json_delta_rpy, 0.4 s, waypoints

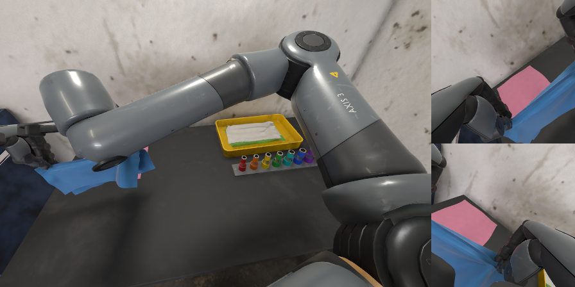R 508 65 1003, 4 3 -100, 98 -19 3, 0, tips 14 38 121, 24 48 124, 6 54 123, -13 47 121. L 541 249 1000, 3 -2 -100, -98 18 -3, 0, tips 17 -35 123, 24 -49 124, 6 -44 123, -13 -48 121. Base. Camera 127 -30 1311, 68 -28 -68, -38 -92 0

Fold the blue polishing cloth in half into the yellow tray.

{"right": {"position": {"x": 51.3, "y": -52.7, "z": 17.1}, "rotation": {"roll": 0.0, "pitch": -0.1, "yaw": 0.2}, "thumb": {"thumb_x": 6.7, "thumb_y": 25.9, "thumb_z": -12.1}, "index": {"index_x": -1.2, "index_y": -18.9, "index_z": -9.9}, "middle": {"middle_x": 0.0, "middle_y": -4.6, "middle_z": -2.6}, "ring": {"ring_x": -0.5, "ring_y": 0.6, "ring_z": 0.0}}, "left": {"position": {"x": 41.1, "y": -50.7, "z": 16.0}, "rotation": {"roll": -0.1, "pitch": -0.2, "yaw": 0.0}, "thumb": {"thumb_x": 3.3, "thumb_y": -30.7, "thumb_z": -14.5}, "index": {"index_x": -2.0, "index_y": 18.4, "index_z": -9.5}, "middle": {"middle_x": 0.0, "middle_y": 6.7, "middle_z": -4.2}, "ring": {"ring_x": 0.4, "ring_y": -0.8, "ring_z": 0.0}}, "base": {"forward": -0.1, "left": 0.0, "turn_left": 0.0}}
